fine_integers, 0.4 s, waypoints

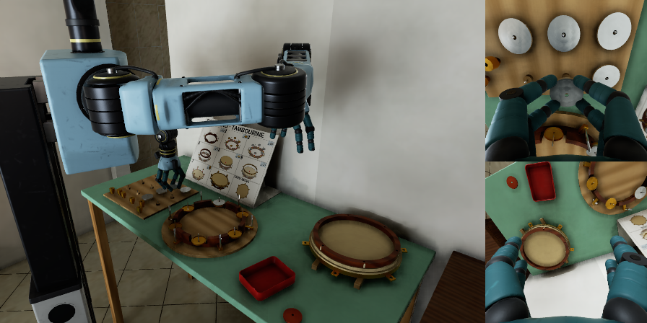R 522 -125 364, 0 0 -100, 0 100 0, 112, tips 19 -66 131, 19 66 131, -19 66 131, -19 -66 131. L 293 346 64, 0 -1 -100, 94 33 0, 20, tips 19 16 129, 19 -19 131, -19 -16 129, -19 21 131. Base. Camera 8 -817 651, 43 82 -38, 89 -46 0
52174,-12521,36375,-13,-31389,34,11170,1857,-6586,13115,1857,6571,13121,-1857,6571,13121,-1857,-6571,13121,29330,34647,6411,18166,25551,-43,1967,1883,1648,12925,1857,-1940,13063,-1857,-1574,12908,-1857,2131,13086,0,0,0

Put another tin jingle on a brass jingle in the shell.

52179,-12543,36371,-13,-31404,18,11170,1857,-6583,13117,1857,6567,13123,-1857,6567,13123,-1857,-6567,13123,34161,27343,10338,20136,24137,-30,491,1831,1120,12751,1857,-371,12490,-1857,-805,12628,-1857,474,12554,-3,-6,-1
